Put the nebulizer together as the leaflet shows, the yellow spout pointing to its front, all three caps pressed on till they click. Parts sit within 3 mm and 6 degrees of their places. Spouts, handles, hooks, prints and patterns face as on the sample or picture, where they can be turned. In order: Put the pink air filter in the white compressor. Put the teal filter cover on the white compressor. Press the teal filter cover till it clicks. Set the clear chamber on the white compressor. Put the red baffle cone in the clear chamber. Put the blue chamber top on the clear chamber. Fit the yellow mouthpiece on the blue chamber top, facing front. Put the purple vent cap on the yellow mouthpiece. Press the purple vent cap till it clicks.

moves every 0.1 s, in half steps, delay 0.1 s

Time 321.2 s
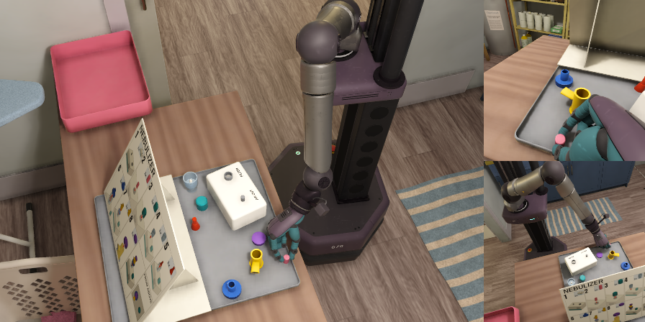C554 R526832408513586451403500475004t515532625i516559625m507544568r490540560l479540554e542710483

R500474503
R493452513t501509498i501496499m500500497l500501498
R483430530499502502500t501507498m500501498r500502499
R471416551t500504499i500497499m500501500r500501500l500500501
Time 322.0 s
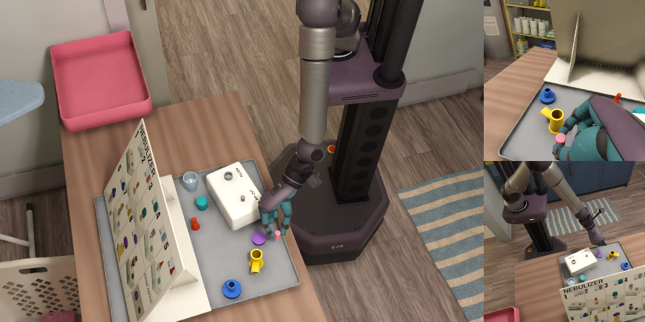C554 R519812419511586450403500478004t515534624i515561625m507544566r490542559l478541553e542694495

R437436605500506500500
R432458611500506500500
R430476615
R429490616500504500500
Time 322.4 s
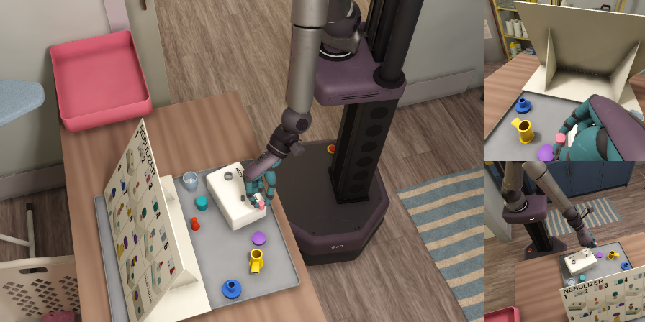C554 R508803435510586450402500481004t515534624i515561625m507543567r490542560l479540554e539683509

R429500616500504500500
R429506616500506500500
R432508611
R438510603500504500500
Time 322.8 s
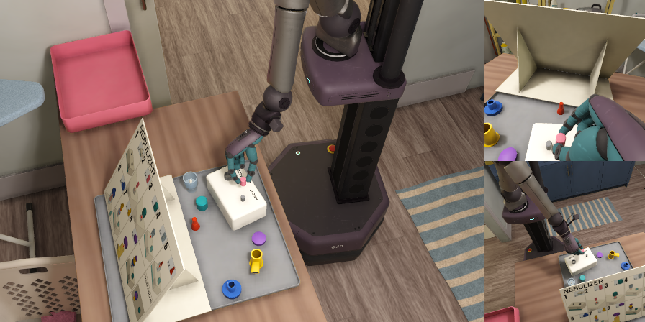C554 R496803454508586450401500483004t515534624i515561625m507543567r490542560l479540554e531680521

R447510587
R459510571500502500500
R471506551500502500500
R483504534
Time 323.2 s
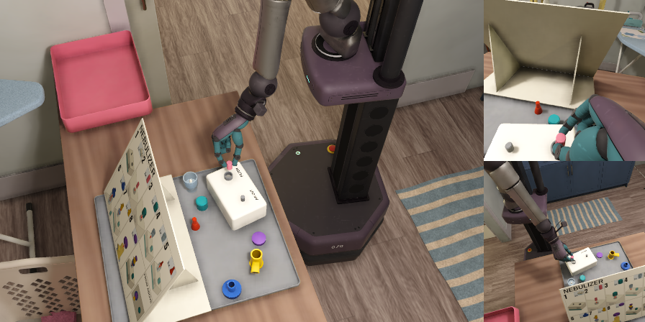C554 R488804468508586449401500485004t515534624i515561625m507543567r490542560l479540554e523680531

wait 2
R499498504
R500498503
hold
R503500500
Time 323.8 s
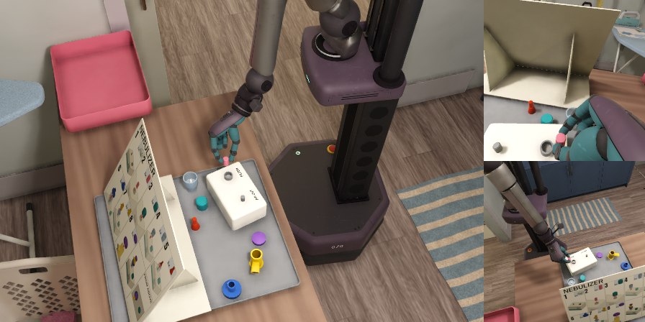C554 R486805471508586449401500485004t515534624i515561625m507544567r490542560l479540554e521680534

R505506486
R508512471
R509522467
R507526473
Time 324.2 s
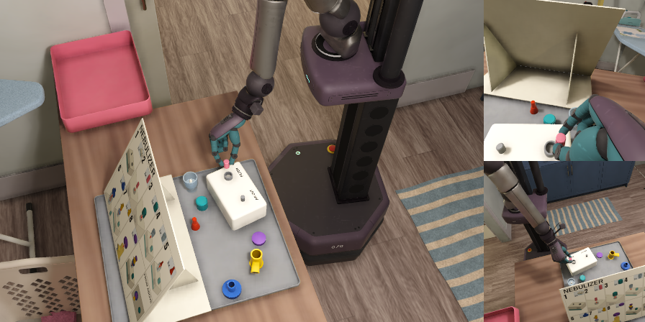C554 R486806468508586449401500485004t515534624i515561625m507544567r490542560l479540554e521681532

R505526486
R504520495
R503518500
R502516501
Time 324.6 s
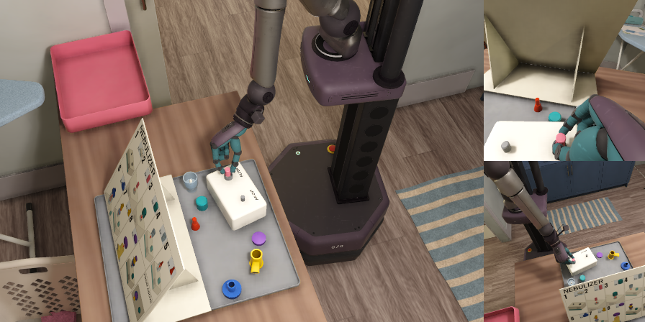C554 R487810465507586450401500485004t515534624i515561625m507543567r490542560l479540554e519685527

R502516501
R502514501
hold
hold
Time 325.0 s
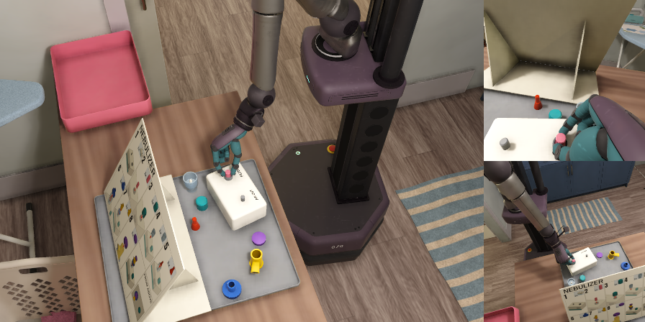C554 R487813465508586450401500485004t515534624i515561625m507544567r490542560l479540554e516687526

hold
Rt501502499m500500501
R500500503t500501500i500499500
Rt500499500i500501500m500500499
R502496501t500497500i500504500m500500499
R500482500500502500500t500495500i500505500
R497468498504504501500t499481500i499517500m500500502r500500502l500500502
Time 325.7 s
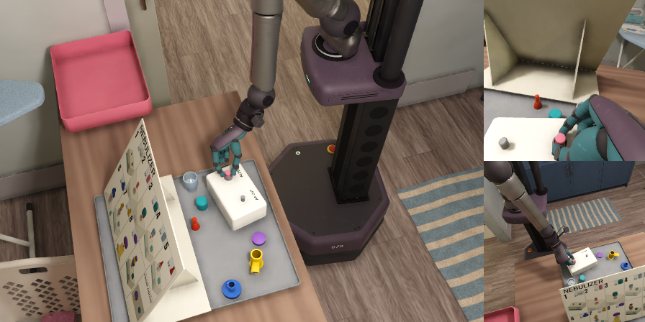C554 R487813465507586449401500485006t516532624i516562625m507544567r490542560l479540554e516688526

R489466492512512501500t500484500i500514500m500498504l500499503
R481474486522520501500t500489500i500510500m499500506l500498503
R474486479527526500500m499501505r500500502l500499503
R471494475530528499500m500501504
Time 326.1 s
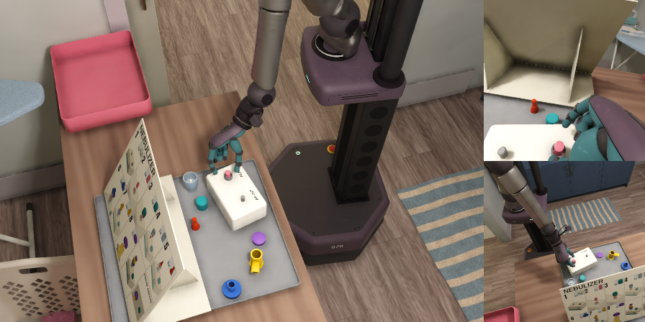C554 R485809464505589454400500491029t515516624i515577625m507542570r490542562l479539557e524683523

R473496476527528500500r500500502e619512389
R478496476524524500500m500500501r500500502e607522399
R479496475519520501500l501500501
R480500476517520500500r500499501e534526453
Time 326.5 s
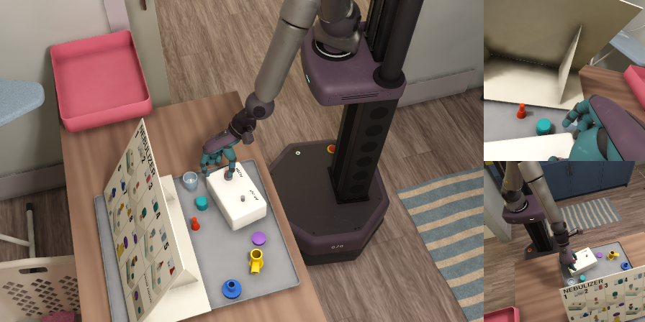C554 R480809461499595468400501506030t515516624i515578625m507543574r490542564l478539559e541684507

R475506477522524496500e485526477
R470512476529528494500r500499501
R467516474534532490500
R468518472535534488500
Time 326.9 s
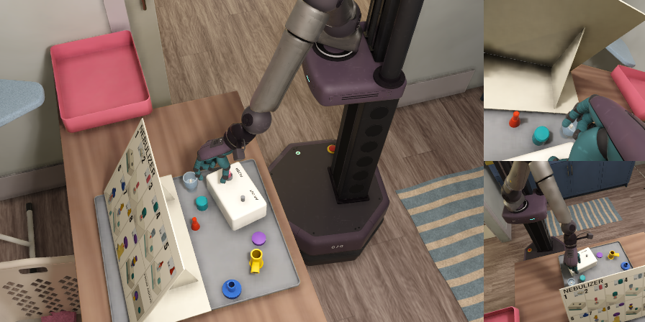C554 R475809457496598480402500518030t515516624i515578625m506543574r490541565l479539560e543688501

R470520473534534487500
R471522475531532488500
R474520479528528488500
R477518481524524490500
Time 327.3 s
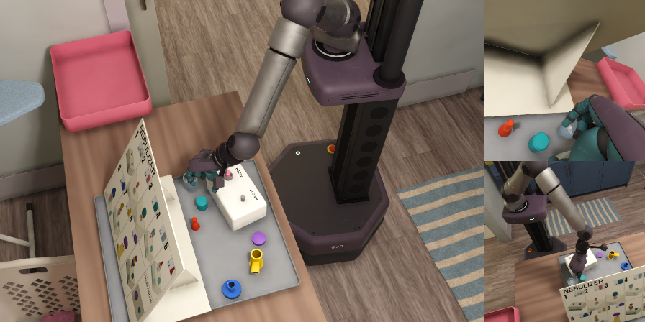C554 R470813453500600499407500536030t515516624i515578625m506543574r490541566l479539560e532697497

R482512487519520491500
R489508492512514494500
hold
hold
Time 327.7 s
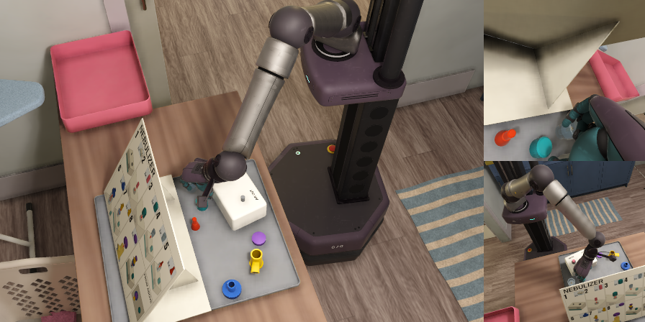C554 R467816450506599511412500548030t515516624i515578625m506543574r490541566l479539560e527708492

R500500503
hold
hold
R502512501502500501500
R503528502
